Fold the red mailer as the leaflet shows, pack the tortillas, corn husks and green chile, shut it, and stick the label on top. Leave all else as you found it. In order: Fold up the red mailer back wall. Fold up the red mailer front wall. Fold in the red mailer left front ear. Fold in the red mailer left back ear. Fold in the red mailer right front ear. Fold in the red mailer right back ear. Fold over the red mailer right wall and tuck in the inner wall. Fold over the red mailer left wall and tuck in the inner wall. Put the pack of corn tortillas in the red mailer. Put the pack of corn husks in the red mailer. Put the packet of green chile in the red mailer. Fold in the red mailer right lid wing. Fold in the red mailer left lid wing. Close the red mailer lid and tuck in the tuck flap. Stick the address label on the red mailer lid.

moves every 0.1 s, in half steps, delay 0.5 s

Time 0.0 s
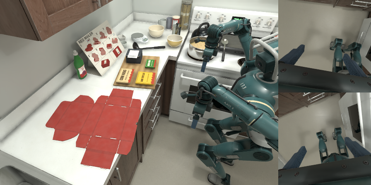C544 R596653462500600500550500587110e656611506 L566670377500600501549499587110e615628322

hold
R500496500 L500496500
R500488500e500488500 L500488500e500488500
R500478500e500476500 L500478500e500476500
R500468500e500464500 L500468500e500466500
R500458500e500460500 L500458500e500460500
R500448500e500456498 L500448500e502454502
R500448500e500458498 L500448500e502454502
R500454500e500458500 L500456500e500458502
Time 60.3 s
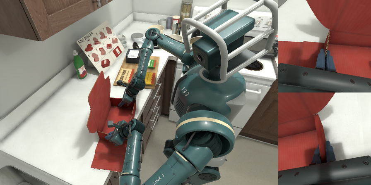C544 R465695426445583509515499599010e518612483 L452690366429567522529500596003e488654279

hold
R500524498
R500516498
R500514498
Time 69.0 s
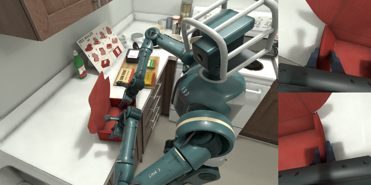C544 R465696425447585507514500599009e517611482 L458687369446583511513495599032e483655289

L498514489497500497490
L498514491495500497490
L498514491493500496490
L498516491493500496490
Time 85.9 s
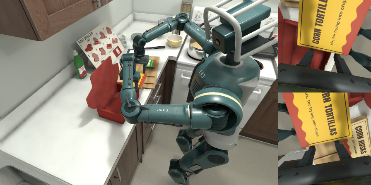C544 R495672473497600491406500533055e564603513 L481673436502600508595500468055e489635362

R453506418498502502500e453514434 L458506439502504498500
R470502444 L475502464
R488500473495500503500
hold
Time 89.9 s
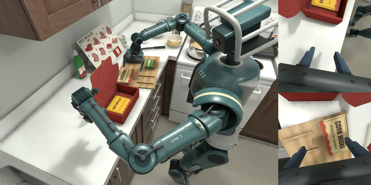C544 R485672489483598500404483521110e564604513 L449662369508597522593501463055e497631309

R500500500500500500500
R498504500
R498522500
R498544500
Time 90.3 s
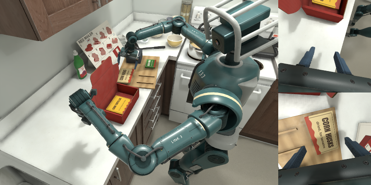C544 R474673497479598503404479517110e559607510 L448661367508597522593501463055e497631308

R498556502
R496556501
R496550501
R494542501
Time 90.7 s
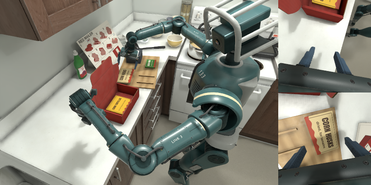C544 R474674497479598503404479517110e559607510 L448661367508597522593501463055e497631308

R487528501
R481516502499500496500
R485512503497500487500
R489512502497500479500
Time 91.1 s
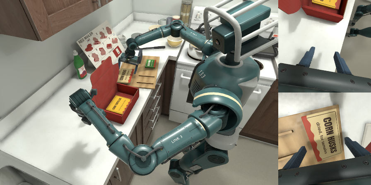C544 R474684497479598503404479517110e557612510 L448661367508597522593501463055e497631308

R498516500496500474500
R502516498495500476500
R502512498497500485500
hold
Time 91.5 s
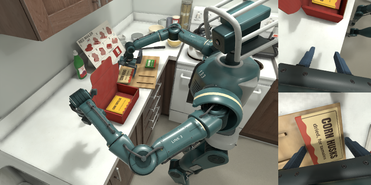C544 R471691498482598502403482518110e554617508 L448661367508597522593501463055e497631308

hold
R502498500502500500484
hold
R500500500500500500500
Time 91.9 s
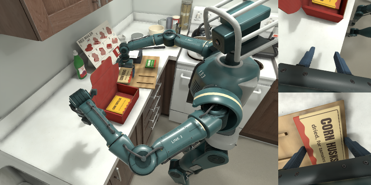C544 R470694498499600499402499518110e545622499 L448661367508597522593501463055e497631308

hold
hold
hold
hold
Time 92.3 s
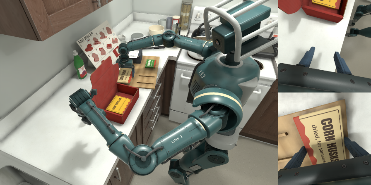C544 R471694498500600500402500518104e544623497 L448661367508597522593501463055e497631308

R502500500500500500490
R504494499e502486502
R507470497
R513442495
R531428489
R554430479
R575440470498504500500e560440551
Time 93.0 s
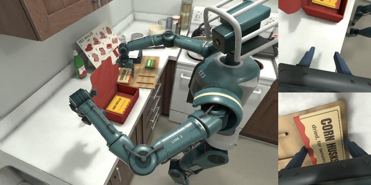C544 R471694498500600499402500518102e544623498 L448661367508597522593501463055e497631308

R583454459498506500500
R562468436498508498500
R530480412498512498500
R497488395500512498500
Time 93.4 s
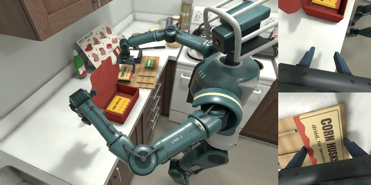C544 R474684496500600500402500518102e548615502 L448661367508597522593501463055e497631308

R476494390500510498500e449488445
R466498390498510498500e441492433
R461498393498510500500e442500429
R458500394500508502500e445502424
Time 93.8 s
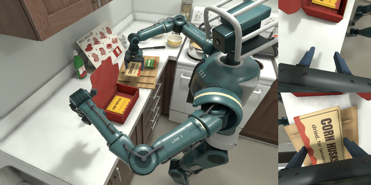C544 R489673488499600499402499522102e560604510 L448661367508597522593501463055e497631308

R458502396500506502500e447508418
R457506400500506500500e452516415
R456508406500506500500e456522412
R452508411500506502500e462524407
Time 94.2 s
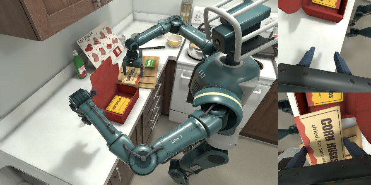C544 R485672465500600500405500530102e551602500 L448661367508597522593501463055e497631308

R457508420e467526409
R472506451
R489502483
hold
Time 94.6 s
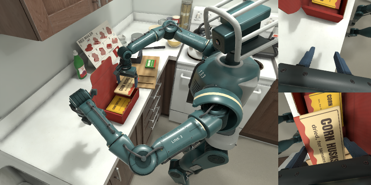C544 R478672445500600500406500535102e539604483 L448661367508597522593501463055e497631308

L500500500
hold
hold
R493526503
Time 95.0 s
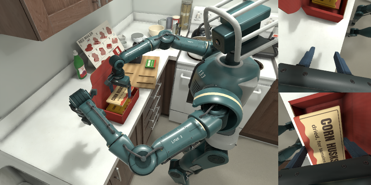C544 R469674427500600500407500538102e533609465 L448661366508597522593501463055e497631308

R487552505500500498500
R487566505
R491560504
R498554502
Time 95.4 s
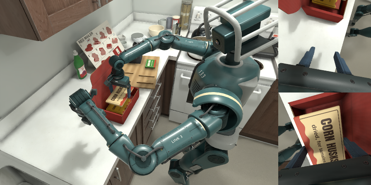C544 R468674427499600499407500538102e533609465 L448661367508597522593501463055e497631308

R500548502
R500538500e497514493
R500528500
R500514500
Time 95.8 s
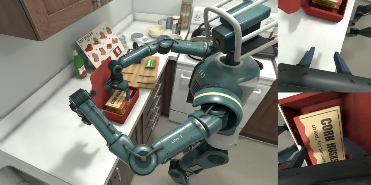C544 R466681427501600500407501538102e531615463 L448661366508597522593501463055e498631308

R500506500500500500510
hold
hold
hold
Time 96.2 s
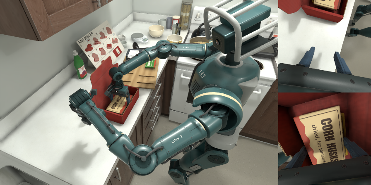C544 R466692428500600500407501538102e531621462 L448661366508597522593501463055e498631308

hold
hold
R500496500
R500480500
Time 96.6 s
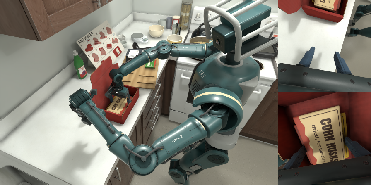C544 R466695428500600500407500538110e531622461 L448661366508597522593501463055e498631308

R500460500
R500452500
R502448502
R514436511500498500500
R529426527500494500500e518440549
R545444555500494500500e528440576
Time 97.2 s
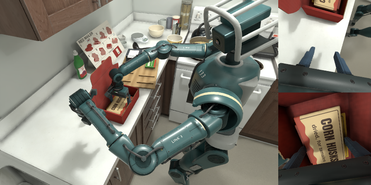C544 R466693428500600500407500538110e531621461 L448661366508597522593501463055e498631308

R556472578500496500500
R559486591500496498500
R559488593500494498500e553474594
R557490593500494498500e556478587
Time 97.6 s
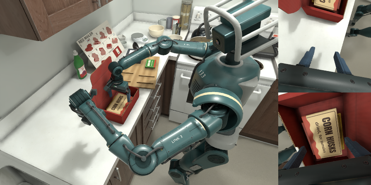C544 R467682429500600500407500537110e532614465 L448662366508597522593501463055e498631308

R556492595500496500500e561486584
R554496598500496500500e563490576
R549500599500494498500
R547502599500494498500
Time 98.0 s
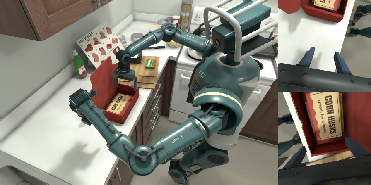C544 R476674441500600500406500534110e540604484 L448661366508597522593501463055e498631308

R547504599500496498494
R547502599500496498500e568504552
R545502598500496500500e567506546
R545502598500496500500e570510543
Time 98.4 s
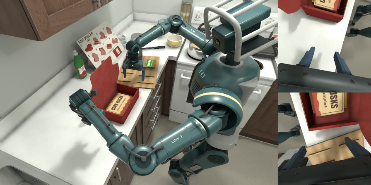C544 R488671461499600500405499531110e553600502 L448662366508597522593501463055e498631308

R547504601500494500500e566510535
R545502600
R545502598502496500500
R547504599502496498500
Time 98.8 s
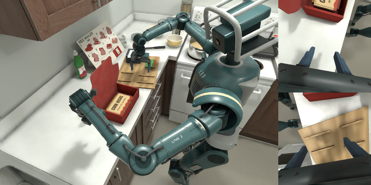C544 R499672485500600500404500526104e567602515 L448661366508597522593501463055e498631308

R545504600500494498500
R545506600500494500500e548516515
R540508593e543508510
R526506557502498500500e521506505
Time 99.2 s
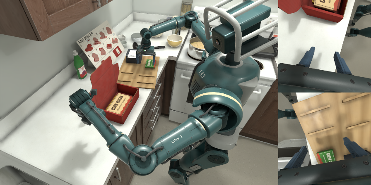C544 R508672503500600499403500523104e582604523 L448661366508597522593501463055e498631308

R508502520
hold
hold
hold
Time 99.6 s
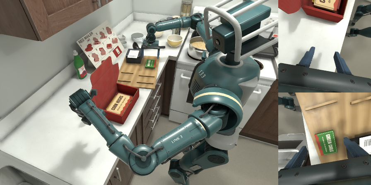C544 R519673527500600499402500519104e594608527 L448661366508597522593501463055e498631308

hold
R497528497500500500496
R493556496
R492570498
